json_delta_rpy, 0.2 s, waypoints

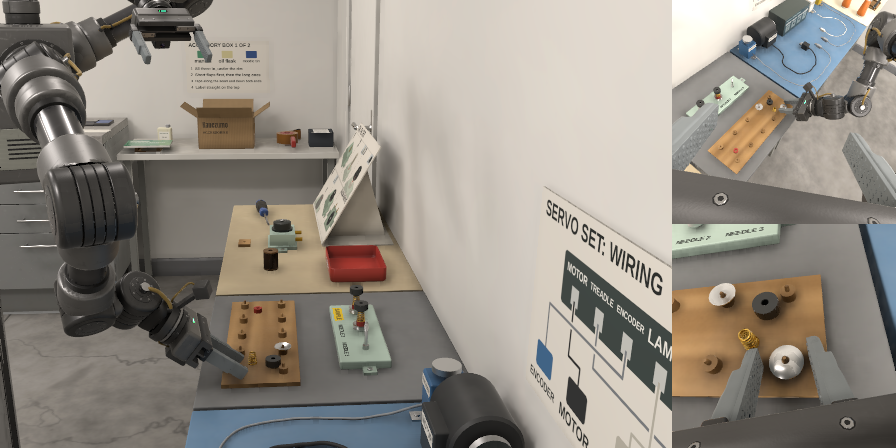R 340 -456 826, 78 -8 -63, -10 -100 0, 40. L 320 -107 1310, 16 -80 -58, -98 -20 0, 110. Camera 112 -1526 1389, 34 90 -28, 94 -35 1

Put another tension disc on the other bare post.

{"right": {"position": {"x": 0.1, "y": -0.1, "z": -0.1}, "rotation": {"roll": 0.0, "pitch": 0.1, "yaw": 0.0}, "grip": 0.22}, "left": {"position": {"x": 0.1, "y": -0.2, "z": 0.0}}}
